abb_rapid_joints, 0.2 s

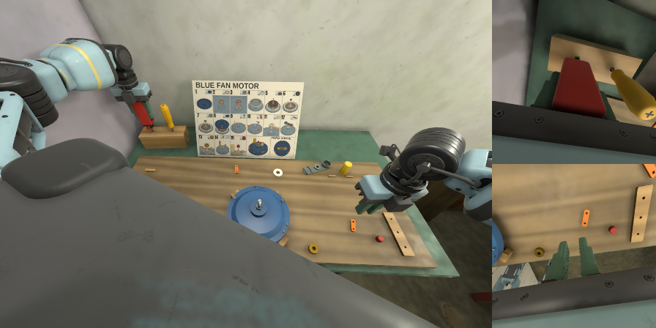R joints 102 37 -95 108 -92 85 -138, 435 -146 148, -1 0 -100, 48 -87 -1, 17. L joints 110 67 -109 50 100 -82 12, 458 672 158, -1 0 -100, 51 -86 0, 42. Torso joints 493. Base. Camera 114 35 573, 57 30 -77, 46 -89 0
T_ROB_R: MoveAbsJ [102.1,36.6,-95.2,107.6,-92.5,84.5,-137.8], vmax, fine, tool0;
T_ROB_R: g_MoveTo 16.8;
T_ROB_L: MoveAbsJ [110.2,67.2,-109.3,49.9,100.4,-82.4,11.9], vmax, fine, tool0;
T_ROB_L: g_MoveTo 41.8;
Set_torso [493.4];
Set_base [0.0,0.0,0.0];

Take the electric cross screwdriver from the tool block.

T_ROB_L: MoveAbsJ [110.9,67.3,-109.1,50.2,100.0,-83.1,12.1], vmax, fine, tool0;
T_ROB_L: g_MoveTo 31.9;
Set_base [-0.1,-0.2,0.0];
